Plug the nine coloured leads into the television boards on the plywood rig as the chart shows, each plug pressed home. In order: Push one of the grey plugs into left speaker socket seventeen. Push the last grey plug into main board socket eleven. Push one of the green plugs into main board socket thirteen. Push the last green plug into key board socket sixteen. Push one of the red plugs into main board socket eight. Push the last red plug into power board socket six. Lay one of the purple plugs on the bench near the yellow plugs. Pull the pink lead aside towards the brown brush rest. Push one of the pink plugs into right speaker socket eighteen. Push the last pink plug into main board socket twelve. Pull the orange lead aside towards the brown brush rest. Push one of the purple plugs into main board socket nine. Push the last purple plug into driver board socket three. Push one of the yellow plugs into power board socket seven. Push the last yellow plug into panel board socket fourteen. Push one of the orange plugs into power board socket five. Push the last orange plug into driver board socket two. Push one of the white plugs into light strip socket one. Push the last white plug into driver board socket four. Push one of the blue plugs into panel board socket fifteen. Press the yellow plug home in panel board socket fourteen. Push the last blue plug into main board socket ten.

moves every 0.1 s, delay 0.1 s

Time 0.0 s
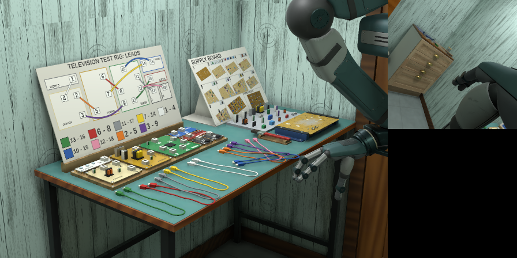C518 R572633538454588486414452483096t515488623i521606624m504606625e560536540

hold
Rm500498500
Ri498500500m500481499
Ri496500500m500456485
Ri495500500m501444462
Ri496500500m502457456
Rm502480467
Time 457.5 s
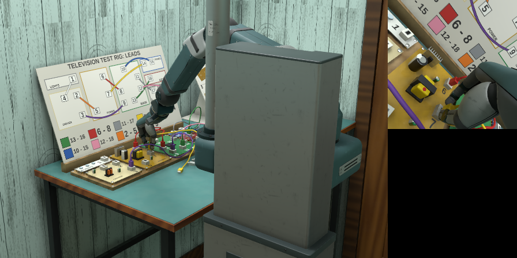C518 R463664695509599511431498572002t515534624i516559626m506544565e519557613

R502502498501500500500t501509498i502490497
R501502499499505504500t501511497i502489496m500500498
R500503501500503503500t501512497i502487496
R499503501502498500500t502513496i502486495
R500503499504496498500
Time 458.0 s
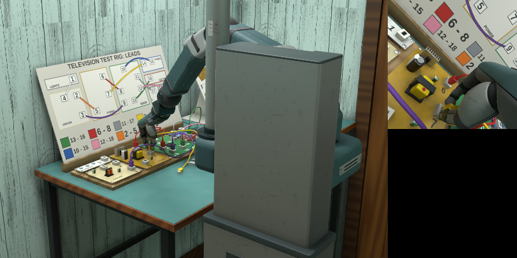C518 R464664695507599513432496573002t515534624i516558625m506545563e520556613

R502504498504496499500
R501504499502500501500m500501499
R501504501500503503500
R501504501499503502500
hold
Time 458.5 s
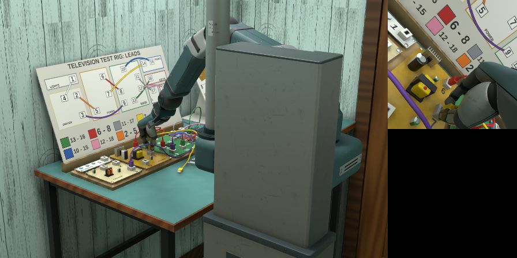C518 R464664695505599516431492572002t515534624i516558625m506546563e520556613

hold
R499505500502497498500
R498506499504495497500t501517494i502484494
R499506499502498499500i502483494
R502506500499502501500
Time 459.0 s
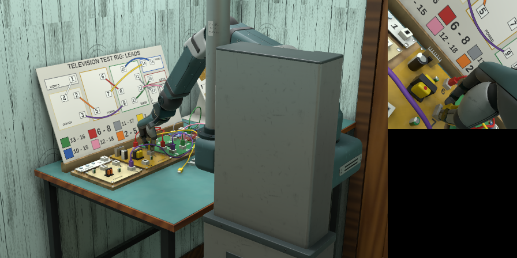C518 R463665694507598519428491569002t515535624i516558625m506546562e519556613

R503506500500501500500
R503507500501498498500t502517494
R501508500500499499500
R500508500498502501500
R500508500499501501500
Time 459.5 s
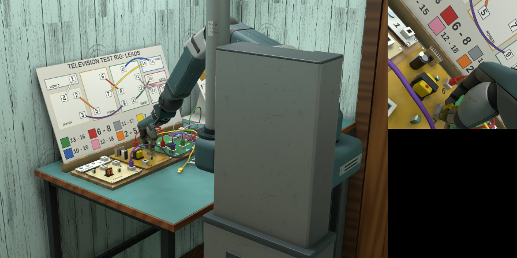C518 R463665694506598519429491570001t515535624i516558626m506545562e519556613

R500508501500499499500
hold
R501508500
hold
hold
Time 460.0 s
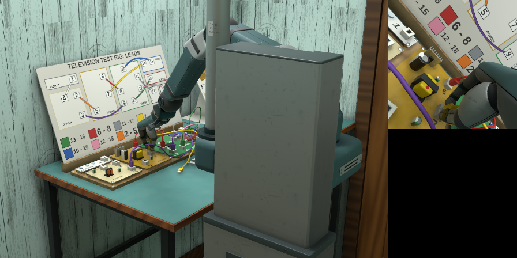C518 R463665694506598519429491570001t515535624i516558626m506545562e519556613

hold
hold
R501505501
R501504502
R501504503500499499500
R502504504501499499500
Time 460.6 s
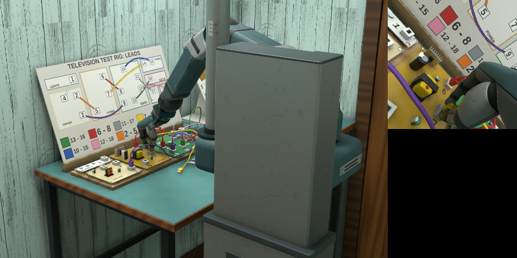C518 R463665695506598519429491570002t515535624i516558626m506545562e519556613

R502504503500500500500
R503505501499502501500
R503506499498502501500
R502506498498502501500
R501506498499500500500
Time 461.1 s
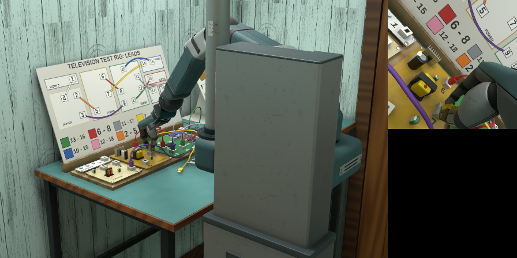C518 R464665695506598518430491571002t515535624i516558626m506545562e520556613

R500506498501498499500
R499506500501497498500
R500506502501497498500
R501506503500499499500
R502505502499502501500
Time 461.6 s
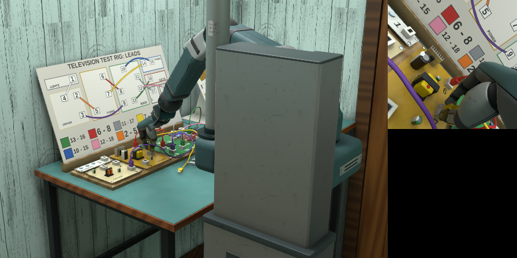C518 R463666695507598520428491569002t515535624i516558626m506545562e519557613

R503505501498503502500
R502506500498503501500
R502506499499500500500
R501506500501498499500
hold
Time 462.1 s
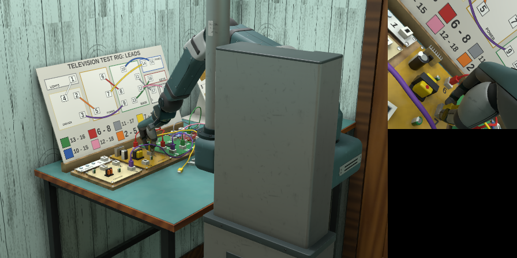C518 R463666695506598519429491570001t515535624i516558626m506545562e519557613

R501506500
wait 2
R500504500t502515495i503484494
R500503500t502514496i503485495
R500502500t502513496i503486495
Ri502487495
R500503500t501512496
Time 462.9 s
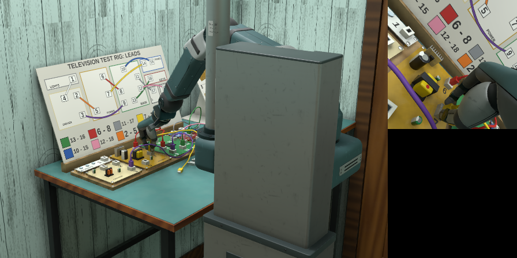C518 R463666695506598519429491570002t515535624i516558626m506545562e519557613

hold
Rt501512497i501488496
Rt501508498i501492497m500499503
Rt501501499i500499499
Rt500496500i499504500m500497508
Ri499505500m500499510
Rt500496500i499505500m500500510
Ri500503500m499501507
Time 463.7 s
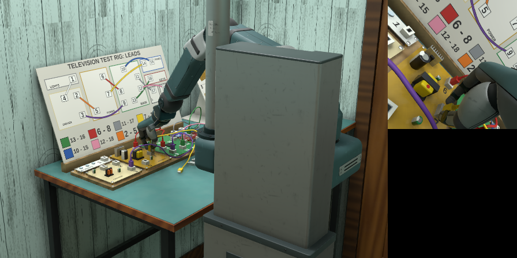C518 R463666695506598519429491570007t515531624i515563626m507543572e519557613

Rt500499500i500501500m499501506
R499501499i500499500
R496496495500499499500
R493489490500498499500m500501502
R491479489499498499500
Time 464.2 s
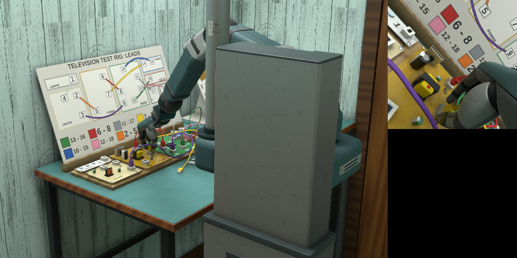C518 R462664693506598519428491569009t515530624i515563626m506544577e519555612

R492469491498498499500m500500499
R493460494496499497500m500500498
R495459496494499495500
R497472498495499496500m500500498
R499489499
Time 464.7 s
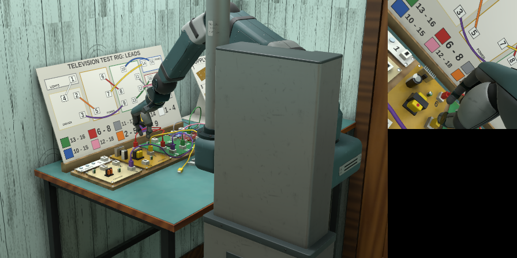C518 R459647690511599513426499567009t515530624i515563625m506544576e520544608

hold
hold
B501500500
B506500500
B517500501
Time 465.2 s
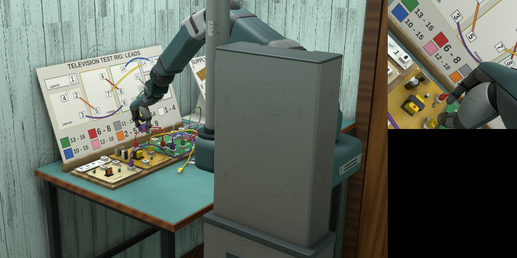C518 R459647690511599512426500567009t515530624i515563625m506544575e520544608

B530500501
R502500502 B542500501
B551500501
B559500502
B565500502
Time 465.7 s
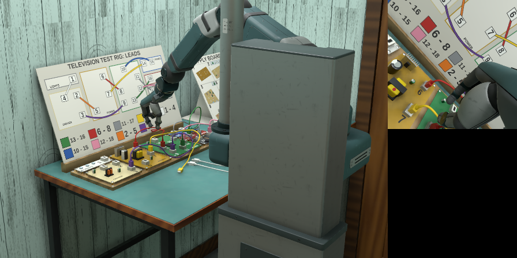C518 R473647706511599512425500567009t515530624i515563625m506544575e534544625

B568500503
B568500503
B567500504
B563500504
B556500503
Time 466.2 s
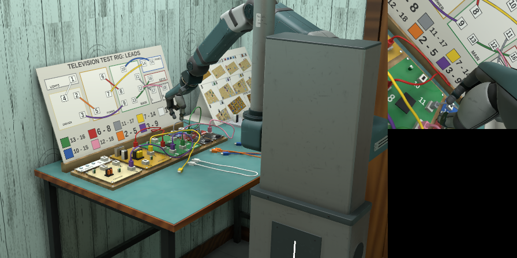C518 R491647729511599512425500566009t515530624i515563625m506544575e555544651

B547500502
B537500502
B525500502
B512500501
hold
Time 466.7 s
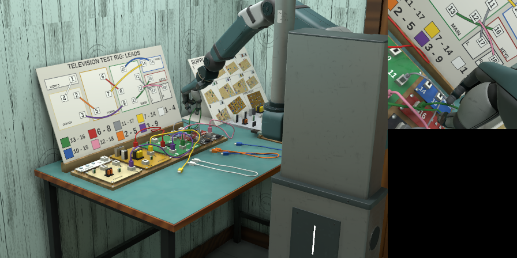C518 R503647744511599512424500565009t515530624i515563625m506544575e565544664

hold
hold
hold
hold
hold
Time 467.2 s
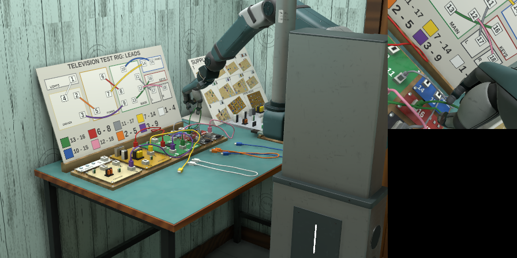C518 R503647744511599512424500565009t515530624i515563625m506544575e565544664

R497500473499498501500t501498500i500503500
R494501447498496501500
R492500432498495501500t500498500
R492501433498495501500
R491502433498494502500
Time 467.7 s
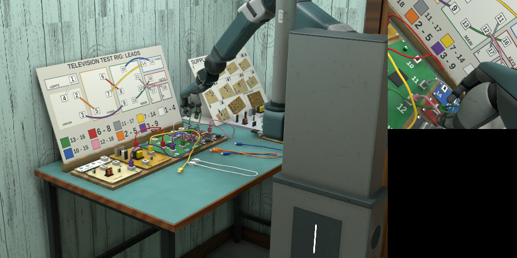C518 R499647720508599511420500560012t515528624i515565625m506544575e563533654

R491502432497494501500
R491501431497493501500
R491502433497493501500
R492507441498493501500
R493513451498494501500
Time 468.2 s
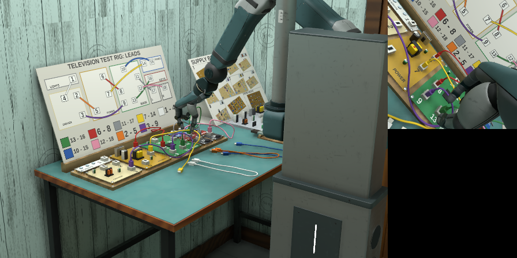C518 R495648690505600508414500552012t515528624i515565625m506544575e560524641

R494521464498496500500
R496528475498497500500
R497532482
R497531485499498501500
R498519491
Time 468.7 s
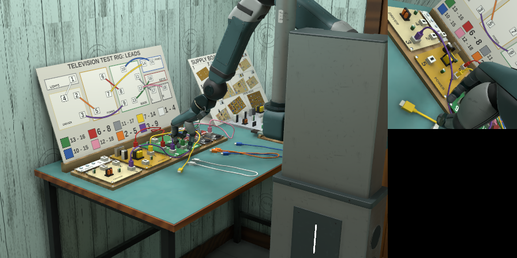C518 R492663675503600506411500546012t515528624i515565625m506544575e552531640

R500507496
R500501499500500500500
hold
R499502498
R498511490500498500500
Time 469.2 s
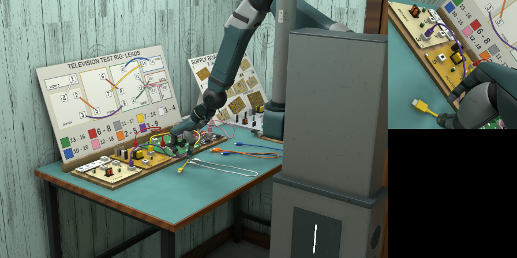C518 R492665674503600506411500546012t515528624i515565625m506544575e551533640

R496521483500497500500
R496524485500497500500
R498521492
R499512497
hold
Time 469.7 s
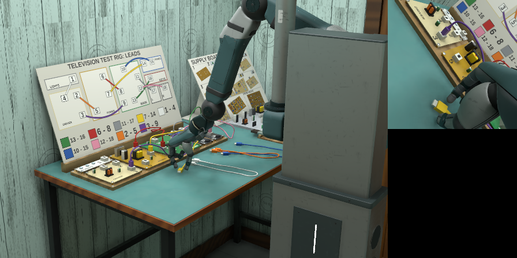C518 R490674669503600506409500542012t515528624i515565625m506544575e546540640

hold
Rt500505500i500496500
hold
Ri500496500
Rt501504500i501494500
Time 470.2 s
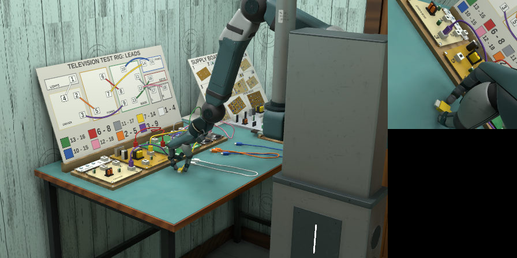C518 R490674669502600506409500542007t515532624i515563626m506544575e546540640

Rt500504500i501494500
Rt500504500i501493500
Rt500499500
Rt500503499i501493498m500500499
R502503499499502500500t500505498i501492497m500500497
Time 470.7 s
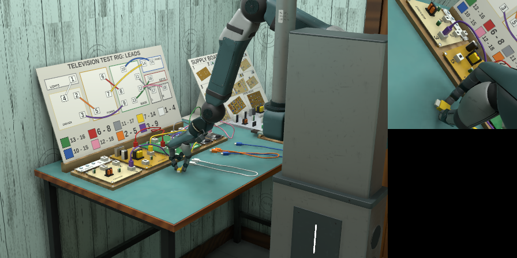C518 R490674669502600506409499542003t515533624i516559626m506544574e546540640

R503503500493510503500t501508498i502492497
R503503502487520506500i501493498m500500497
R504504503484525509500t501506499m500500497
R504504503484527511500m500500497
R505504505484528514500
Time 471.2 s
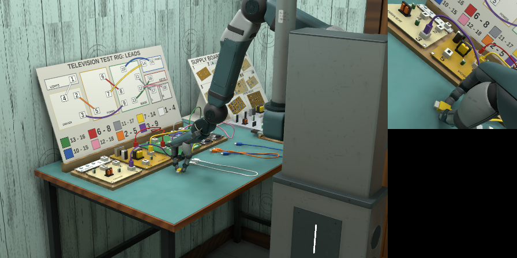C518 R490674669485598486431500573002t514534624i516559626m506544570e547541641

R505505506485528517500m500500497
R505506505486527520500
R504507505487525522500
R504507505489522523500
R503508506491519524500
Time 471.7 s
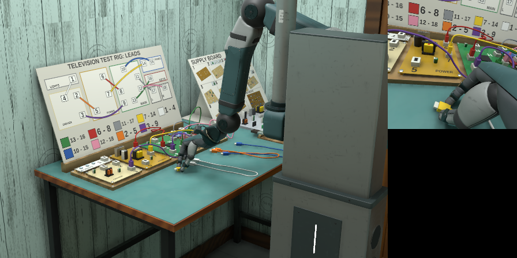C518 R491674671448583481465500594002t516534625i516559626m506544567e546546645

R503508506492516524500
R503508505493514524500
R503508505495512525500
R503507505496509523500
R502505504497506515500
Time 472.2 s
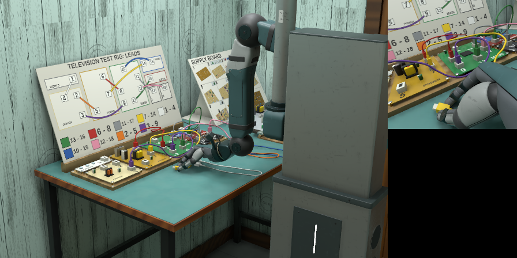C518 R491675673415552490488500599003t517532625i516557625m506544567e543563649

hold
hold
R501502501
Rt499510497m500500499
Rt499514496i502490497
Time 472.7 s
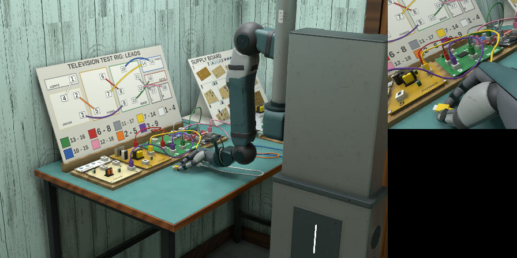C518 R491675674412547491490500599003t517532625i516557625m506544567e542565649

Rt500520493i503485494m500500498
R501496501t500521493i503484494m500500497
R501486501
R500478501i501483493
R500476500t502519493m500501499
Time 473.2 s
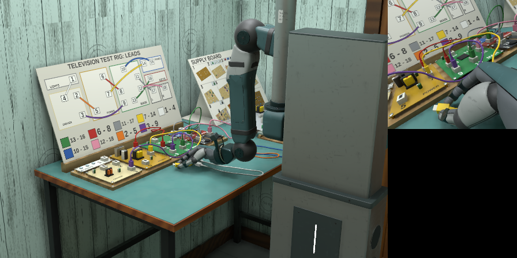C518 R491671674412547491490501599001t515534625i517557626m506544564e543560649

R500483500
hold
hold
hold
R498476507502498491500
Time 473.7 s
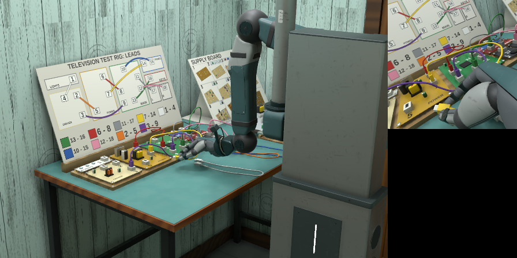C518 R491667674412547491490501600002t515534624i516557626m506545563e544556648

R497453514503496482500
R497439517504494477500
R497441517504492476500
R496444522505490476500
R495447529507489476500
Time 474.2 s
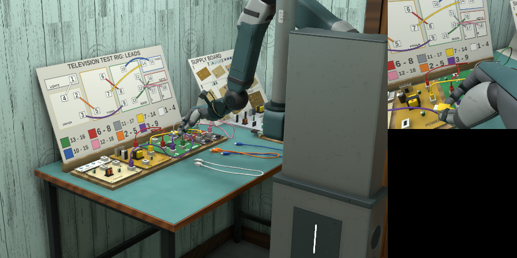C518 R490641683437576487479500598002t515534625i516557626m506545563e561523640

R493450538508486475500t503519493m500500499
R492455546509484475500
R492458552511480475500
R492462554513477476500
R493469554513477479500
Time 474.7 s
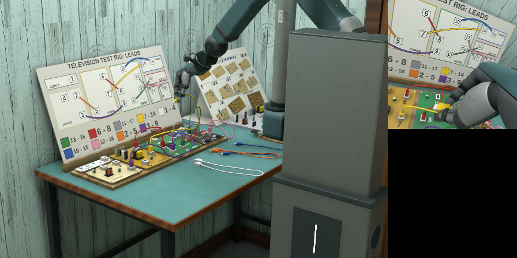C518 R488619706479597489449499586002t516534625i516557626m506545562e569516641

R494480555513479483500
R496496554512485489500
R497509554510491494500
R499520554508496497500
R499527554507499500500
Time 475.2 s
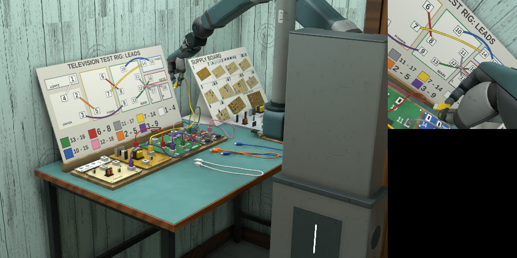C518 R487619737501600506430496571002t516534625i516557626m506545562e564531654

R499533550506501501500
R498535544505501501500
R498538532504500501500
R497542520503500501500
R496543510
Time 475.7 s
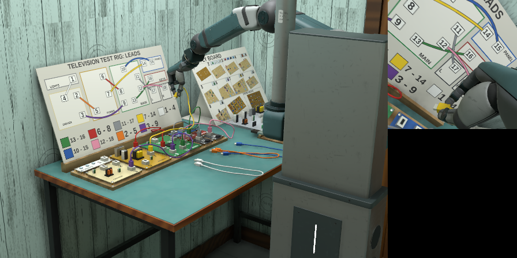C518 R486636754501599512430492571002t516534625i516557626m506545562e561555665

R496541503501500501500
R498537500
R499533499
R500529498
R501525497
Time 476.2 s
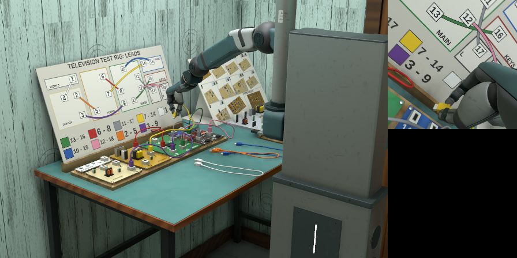C518 R485654755500599512430491571002t516534625i516557626m506545562e559569667

R502520497
R503516497
R503510498
hold
Rt500518494i503482493
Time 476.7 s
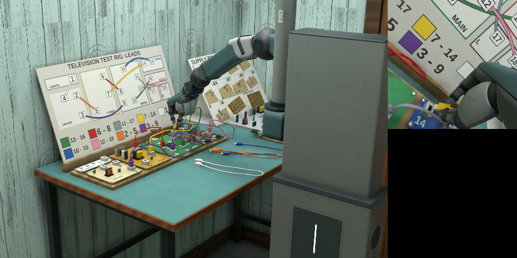C518 R486662754500599512430491571002t516534625i516557626m506545562e559572668

hold
hold
hold
hold
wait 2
R498501496509487493500
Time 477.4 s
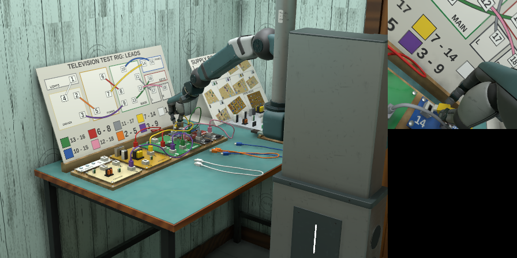C518 R486661754500599512430491571002t515534625i516557626m506545562e559572668

R496502493517476487500t501516495i503484494
R496502494514480489500i503485494
R498503497t501515495i503485495
R499504500i502486495
R498504501
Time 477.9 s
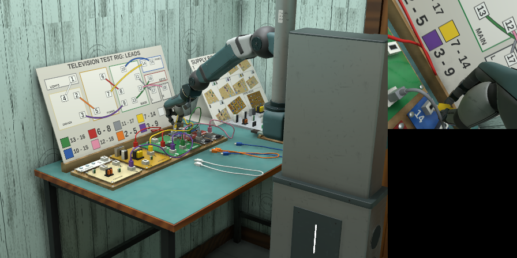C518 R485662752508595529414492551002t515534625i517557626m506545562e557571666

R498503502t501514496
R498502501
R500503500
R501502497
R500502496499501501500
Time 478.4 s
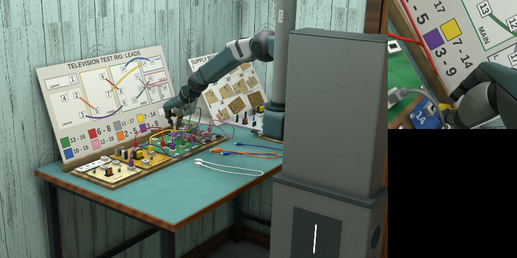C518 R484664753508595529414491551002t515534625i516558626m506545562e557573667

R498500494497502501500
R497501494495505503500
R498501495493508505500
R498501496490512507500
R498501497489514508500
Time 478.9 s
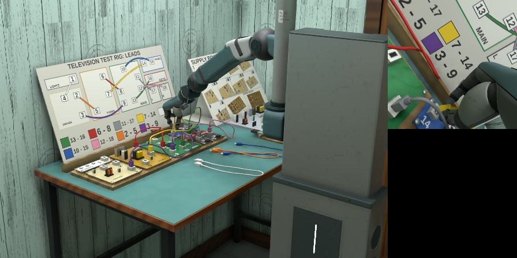C518 R483663751505598521420491559002t513534625i516558626m506545562e557572666

R498501499493510506500
R499500501497505503500
R500501500
R502501500
hold
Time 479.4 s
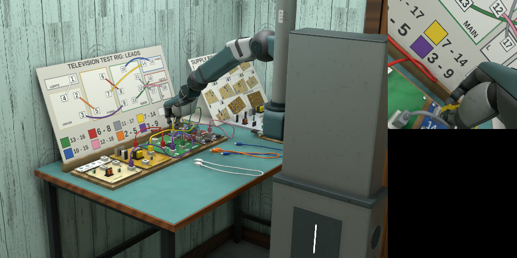C518 R483664750500599513428491569002t512534625i516557626m506545562e557573666

R500501500
hold
hold
hold
hold
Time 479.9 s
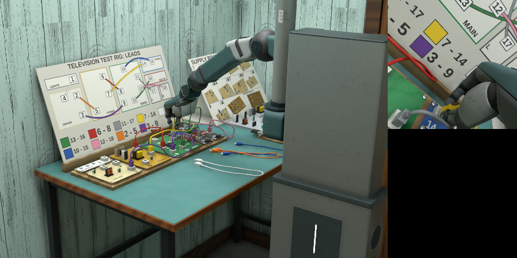C518 R483664750500599513428491569002t513534625i516557626m506545562e557573667

R498501499498503502500
R498502499496506504500t504515495i503485495
R499502499498502502500
R501503498502497498500
R501503498500500500500
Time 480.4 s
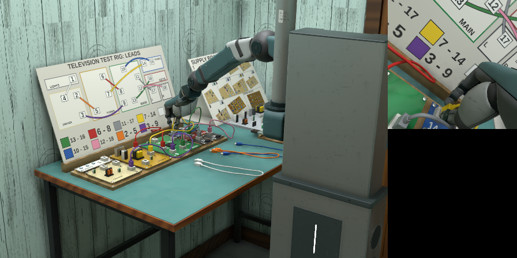C518 R483664750499599512430491570001t512535624i517558626m506545562e557573667

R501503499497505503500
R500503502498504502500
R499504502500499499500
R500504499502496497500
R501505497502496497500
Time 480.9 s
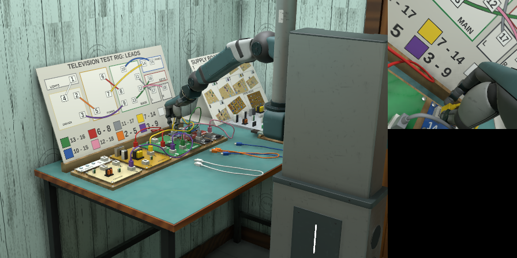C518 R483664750498599511431491571002t512535624i517558626m506545562e557574667

R501505499500500500500
R501505500498503502500
R500505501498503501500
R500505500
hold
